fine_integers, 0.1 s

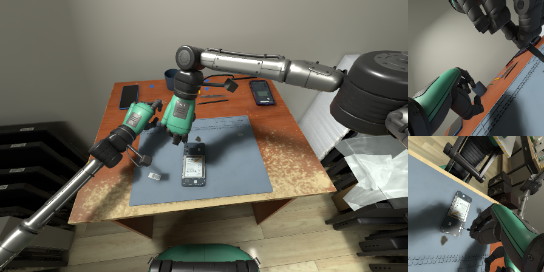R 458 62 848, 23 12 -97, -95 25 -19, 0, tips 16 36 125, 21 49 123, 4 52 123, -9 33 67, -19 34 62. L 574 161 824, 74 -24 -63, -53 37 -76, 11, tips 17 -29 106, 18 -65 108, 7 -44 74, -10 -40 66, -21 -39 60. Base. Head 0 44. Camera 148 0 1258, 60 0 -80, 0 -100 0
45824,6182,84801,-17806,22659,-677,0,1551,3648,12465,2096,4875,12272,415,5181,12303,-871,3283,6718,-1947,3381,6221,57409,16132,82444,-12326,20819,-8623,1061,1738,-2859,10626,1781,-6477,10775,654,-4363,7403,-957,-4005,6592,-2086,-3923,5967,0,0,0,25,7664

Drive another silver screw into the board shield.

45804,6182,84799,-17805,22659,-678,0,1487,4068,12348,2091,4746,12171,444,4997,12247,-875,3195,6782,-1897,3340,6252,57410,16133,82444,-12325,20819,-8623,1114,1728,-2803,10649,1800,-6473,10777,654,-4367,7417,-962,-3998,6584,-2061,-3925,5979,1,6,3,38,7662
